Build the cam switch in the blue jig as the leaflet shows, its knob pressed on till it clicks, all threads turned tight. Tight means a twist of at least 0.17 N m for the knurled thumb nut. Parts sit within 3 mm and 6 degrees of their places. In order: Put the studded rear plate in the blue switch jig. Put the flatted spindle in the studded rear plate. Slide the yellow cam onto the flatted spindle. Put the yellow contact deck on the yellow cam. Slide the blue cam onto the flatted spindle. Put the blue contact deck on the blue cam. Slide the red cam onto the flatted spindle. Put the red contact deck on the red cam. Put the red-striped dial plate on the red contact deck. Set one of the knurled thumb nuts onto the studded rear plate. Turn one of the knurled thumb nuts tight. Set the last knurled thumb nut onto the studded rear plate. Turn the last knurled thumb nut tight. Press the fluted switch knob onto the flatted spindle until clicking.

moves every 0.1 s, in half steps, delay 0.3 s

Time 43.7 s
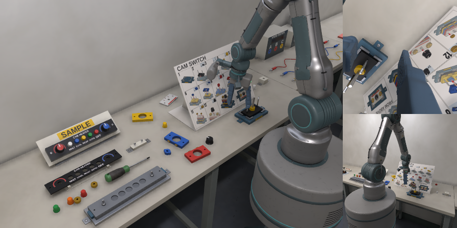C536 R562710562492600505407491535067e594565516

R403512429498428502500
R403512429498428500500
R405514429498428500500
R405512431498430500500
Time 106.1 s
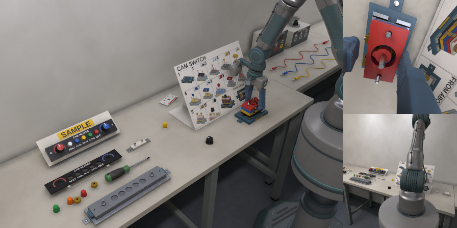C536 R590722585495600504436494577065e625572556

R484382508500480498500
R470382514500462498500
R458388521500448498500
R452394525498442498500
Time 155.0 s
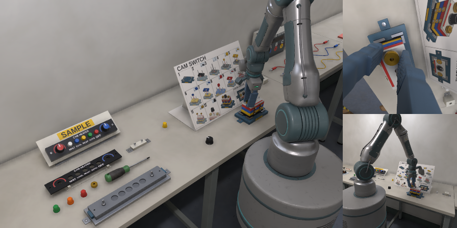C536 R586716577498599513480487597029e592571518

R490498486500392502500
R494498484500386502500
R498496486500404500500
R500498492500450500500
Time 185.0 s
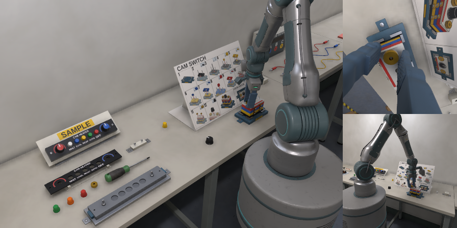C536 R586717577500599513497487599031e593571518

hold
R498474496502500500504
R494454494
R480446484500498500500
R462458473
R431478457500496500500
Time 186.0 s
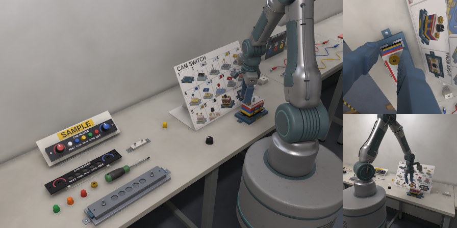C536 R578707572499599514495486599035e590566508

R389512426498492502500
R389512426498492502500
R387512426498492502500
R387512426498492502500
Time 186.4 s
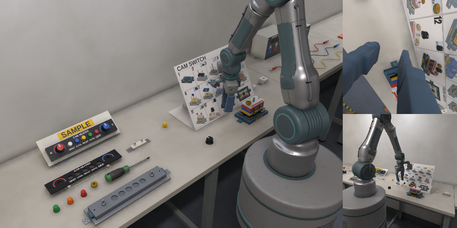C536 R555709557500599513490487599035e579565502

R387512428498490502500
R387512428498490502500
R389512426498490502500
R389512428498490502500
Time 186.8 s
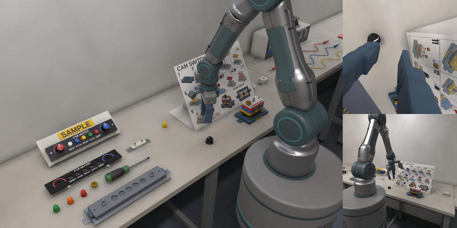C536 R531712541499599513485487598035e567566497

R389512428496490502500
R389512428496492502500
R389512428498492502500
R389510428498490502500
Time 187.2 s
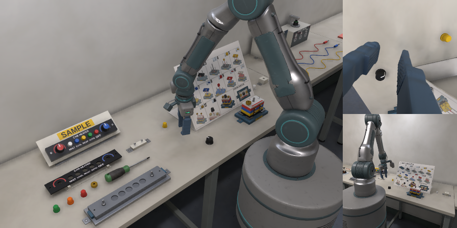C536 R507714526499599512477488597035e553570491

R389510428498490502500
R389512428496492502500
R389512428496492502500
R389510430498492502500
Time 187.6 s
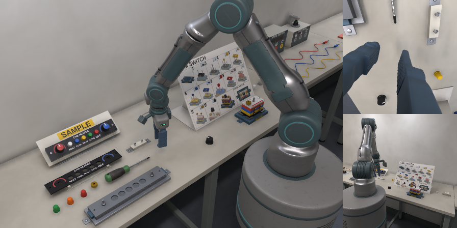C536 R483717510498599511471489595035e539577484

R389510430498492502500
R389510428498492502500
R389512430498492502500
R393510432498492502500
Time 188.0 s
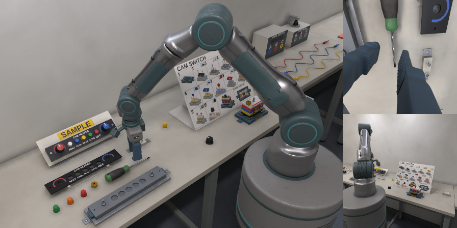C536 R459720495498600510465490593035e526587477

R401510435498494504500
R425506451500496504500
R452504469500498502500
R476500484
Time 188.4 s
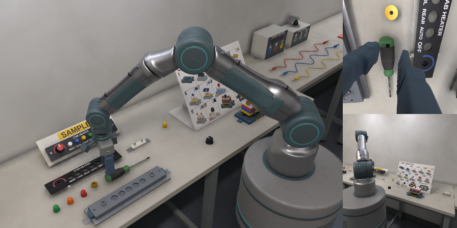C536 R433723478498600509459491591035e512605467

hold
hold
hold
hold
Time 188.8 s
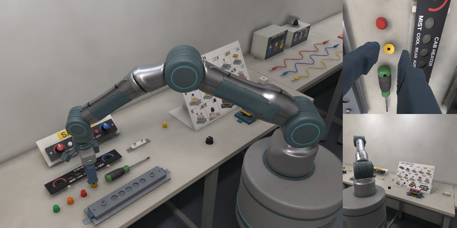C536 R424724472497600509458491590035e508611465

hold
R506496502
hold
hold
hold
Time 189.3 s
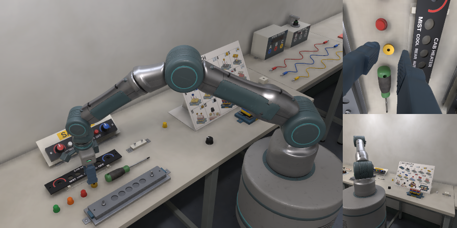C536 R424724472496600508458491590035e508611465

R506512496
R510528494
R510538494
R508536496
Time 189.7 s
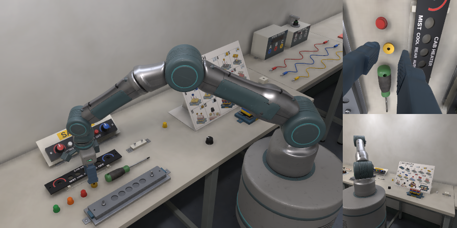C536 R424724472496600508458491590035e508610465

R506534498
R504528500
R504518500
R504510498
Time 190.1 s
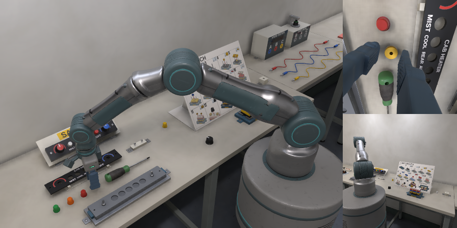C536 R426733471497600508458491590035e506614465

R502504498
hold
hold
R502500498498500500480
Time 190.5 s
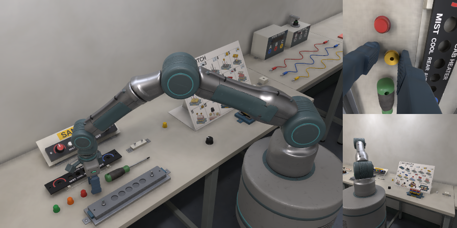C536 R426737471496600508458491590035e506616465

hold
R502500498500500500500
hold
hold
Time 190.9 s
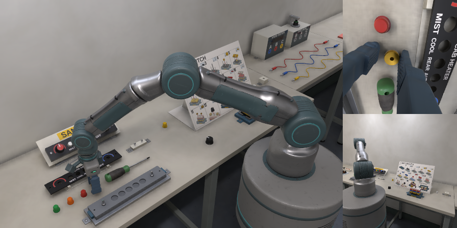C536 R426737471496600508458491591035e506616465

hold
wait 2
R504478500
R504450500
R506420502
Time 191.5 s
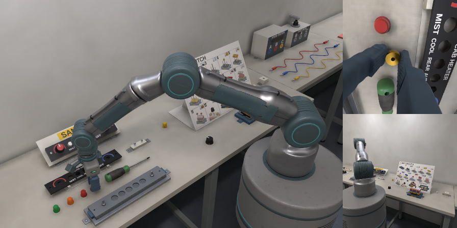C536 R426737471496600508458491591023e506616465

R514408508500498500500
R536418519500486500500
R561438535500472500500
R585462551500458498500
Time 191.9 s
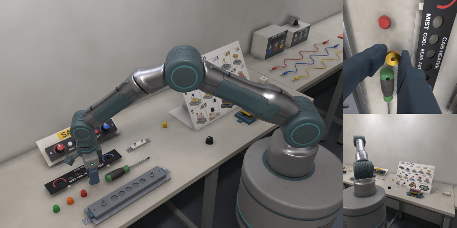C536 R426725472496600508458491590023e508610465

R601478561500446498500
R607490564500438498500
R609492564500436498500
R609494562500432498500
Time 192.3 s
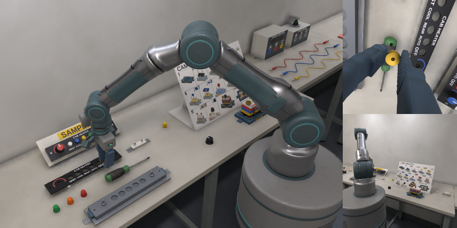C536 R440714480494600507437491577023e519594469

R607494562500430500500
R605494562500428500500
R605494562500426498500
R605494560502424498500
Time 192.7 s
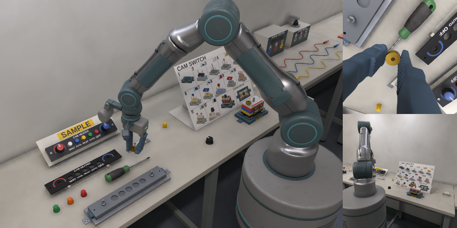C536 R463713494491600503408491538023e532581477

R605494560502422498500
R603494560500422498500
R601494561500422498500
R603494560500420500500
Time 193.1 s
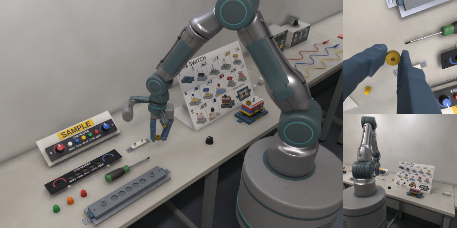C536 R485712508490600499402490485023e544574485

R603494558500420500500
R603494560500420498500
R601494561502420498500
R603494560502420498500
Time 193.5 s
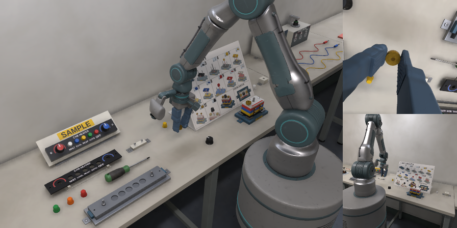C536 R509711523492599493432489428023e558569494

R603494560502420498500
R603494562500422498500
R605494564500422496500
R605494564502422496500
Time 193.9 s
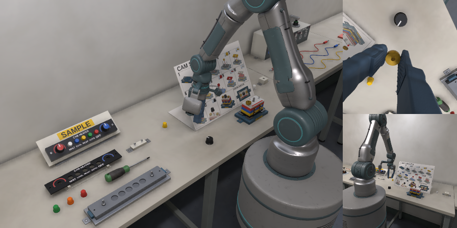C536 R531711536497599490484490402023e568567501

R605494564502424498500
R607492566502424498500
R607494566502426498500
R607494566502428496500
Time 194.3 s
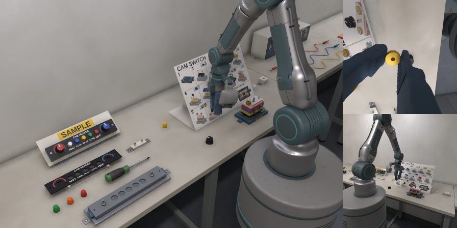C536 R550710548502599490533490406023e574567505

R609494568502430496500
R609492570502432496500
R611494570502436498500
R607496568502442498500
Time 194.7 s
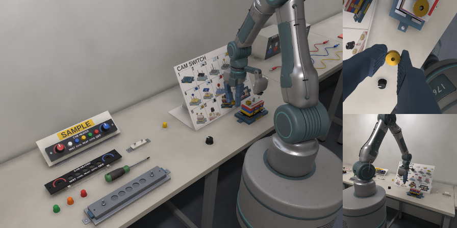C536 R573709562506600492577490437023e584568511

R597498563502450498500
R571506545502466496500
R542512527502480496500
R518510514
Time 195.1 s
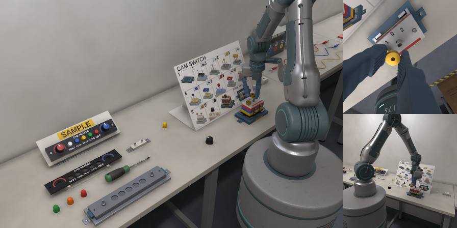C536 R596709576508600496597491477023e594570517

hold
hold
hold
hold
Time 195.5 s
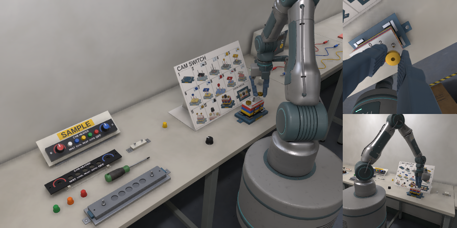C536 R604711582510599498599490489023e598573522

hold
R496496496
hold
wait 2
R500500502
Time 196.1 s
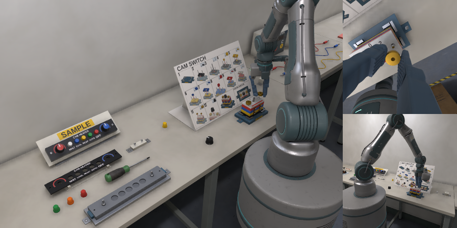C536 R604711582510599498599490489023e598573521

R500502508
R500504510500498502500
R500506510
R502508506502500500500
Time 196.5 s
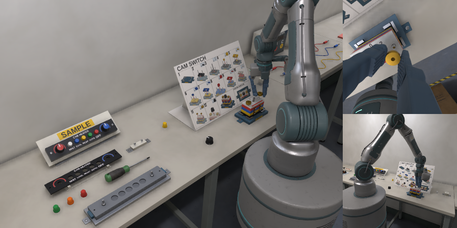C536 R604711582510599498599490489023e598573522

R500510502
R500510498
R498508498
R500506498
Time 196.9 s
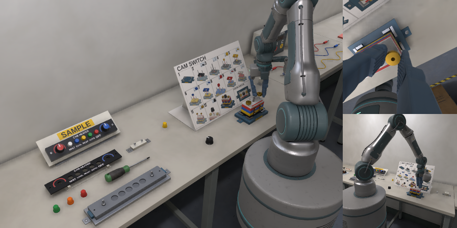C536 R604713584510600498599490489023e598575524

R500504498
R500504496
hold
hold
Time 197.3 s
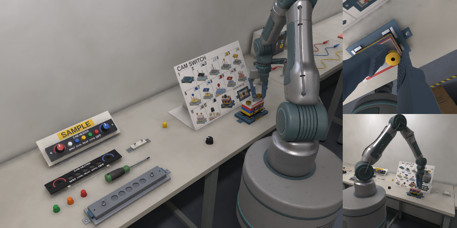C536 R604716584510600498599490490023e598576526

R498500496500518500504
R498498492500540500500
R496498490500574500500
R494498488500602500500
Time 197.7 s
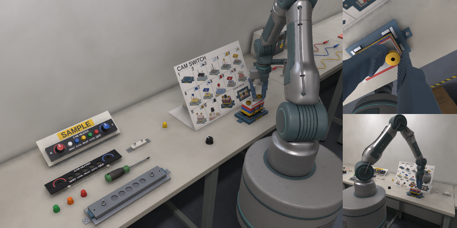C536 R604716584510600498598490485023e598577526

R490498488500616498500
R490498488500620498500
R488500492500620500500
R486500494500620500500
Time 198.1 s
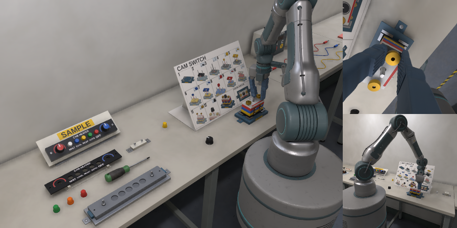C536 R603716582507599492566490426023e599577527

R486498498500618500500
R486500500500618500500
R488500502502620500500
R490500504502620500500
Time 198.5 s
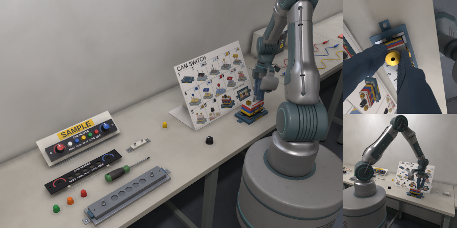C536 R600716582499599490484490402023e600578528

R492500506500620500500
R494500508500618502500
R496500510502618500500
R498500510502620500500
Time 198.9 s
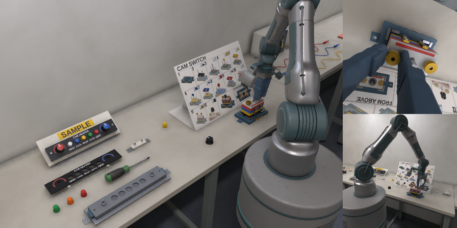C536 R598716583492600494419490442023e601577527

R502500508500620500500
R504500508500618500500
R506500506502616500500
R508500504502616500500
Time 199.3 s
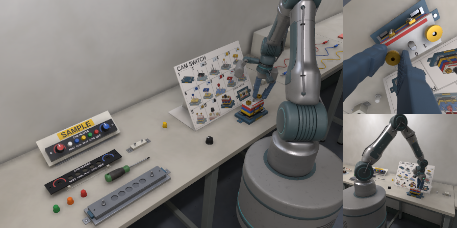C536 R598716586491600503404490526023e602576526

R510500502500612500500
R510500500500608500500
R506500498502576498500
R502500496502534498500
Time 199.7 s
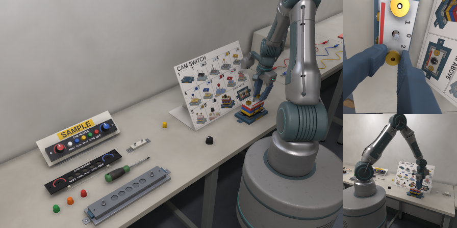C536 R600716588496600509458490590023e601575524

hold
hold
R496498498502480500510
R494498500502458500506
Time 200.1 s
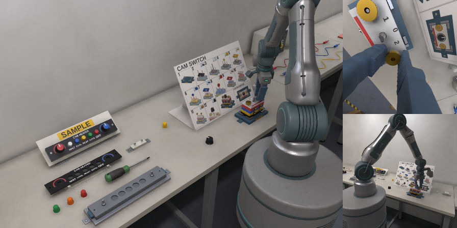C536 R601716588500600510502490599023e600575524

R492498498504432502500
R488498496504408502500
R488496492502396502500
R488496490502392502500
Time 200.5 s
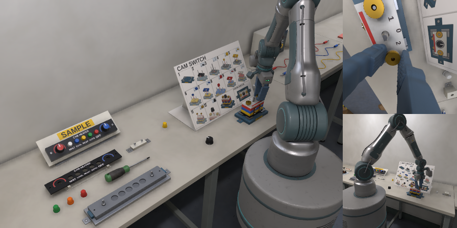C536 R600716588498599510482490598029e600575524

R490496488502388502500
R492498484500384502500
R496498482500382500500
R500498482500380500500
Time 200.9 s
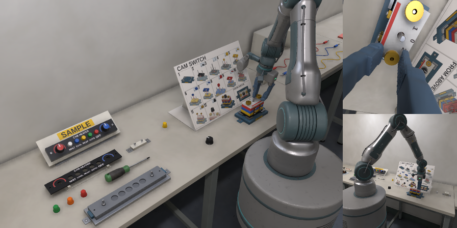C536 R598716587490599507419488557029e602576525

R504496482500380500500
R506496484498380500500
R510498484498380500500
R512498486498380500500
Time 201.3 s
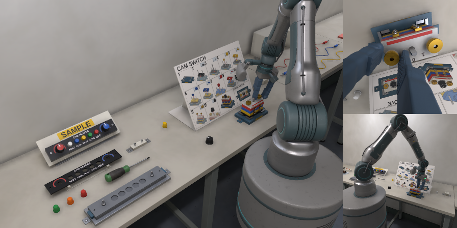C536 R597716584488599497404487474029e602577526

R514498490500380500500
R514498494500382500500
R514498496500382500500
R514496502500380498500
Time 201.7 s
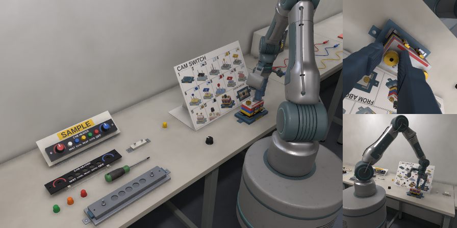C536 R599716581495599488461487409029e601578528

R514496504500380498500
R512496506500382500500
R510498510500382500500
R506498512500380500500
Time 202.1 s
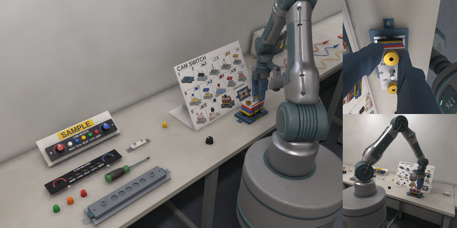C536 R602716581506599489547487413029e599578528

R502498510500408498500
R500496504502456498500
R500496500502488500500
hold
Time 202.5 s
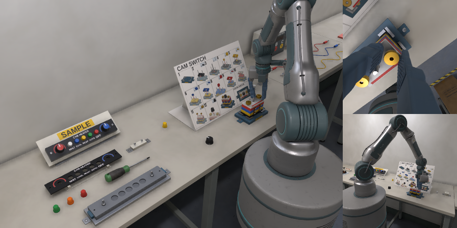C536 R604716584512599497597487480029e598577527

hold
hold
R498498494500518500489
R496498492500540500500
R494498490500570500500
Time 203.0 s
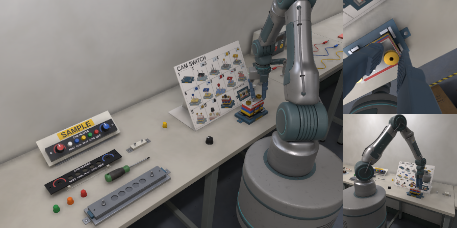C536 R604716584513599499599487490029e597577526

R494498488500596500500
R492496488500608500500
R490496488500608500493
R488498492500608500500
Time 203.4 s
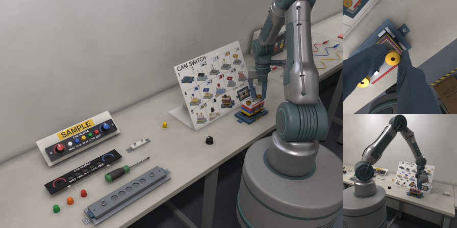C536 R604716583512599495592487462024e597577527

R488498494500608500500
R488498496500608500504
R488498498502610500500
R488498500502610500500
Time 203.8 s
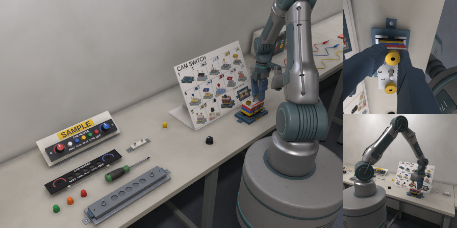C536 R602716582505599488537487408024e599579528

R488498502500608500500
R490498504500608500500
R490498506500608500500
R492498508500608500500
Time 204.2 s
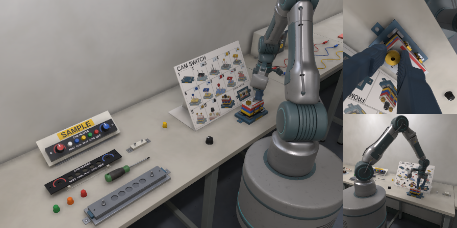C536 R599716582493599489449487415024e601578528

R494498508500608500500
R498498508502608500500
R500498508502608500500
R502498508500610500500
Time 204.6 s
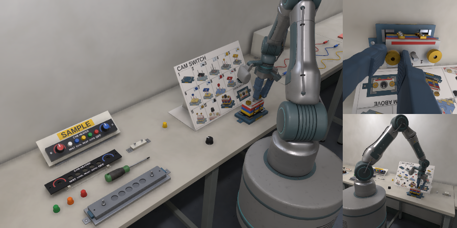C536 R598716584488599495406487469024e602577527

R504498508500610500500
R506498506500608500500
R508498504500608500500
R510498500500604498500
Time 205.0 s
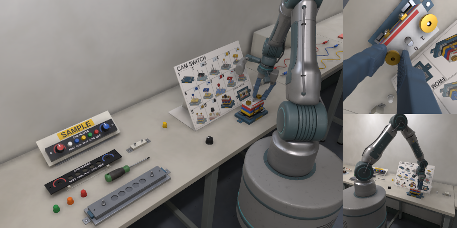C536 R598716586488599506413487547024e602576525

R510498498500598498500
R506498498502566498500
R502498498500526500500
R500498496500504500500
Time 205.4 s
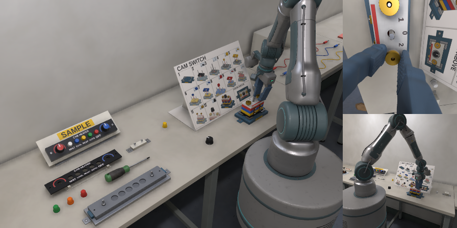C536 R600716588496599512473487595024e601575524

hold
hold
R496498498500482500510
R494498500500460500505
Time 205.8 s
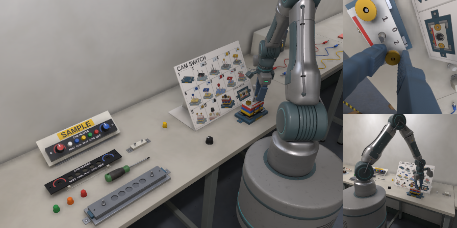C536 R601716588500599513502487599024e600575523

R490498498500434500500
R488498494500412500500
R488498492502398500500
R488498490502390502500
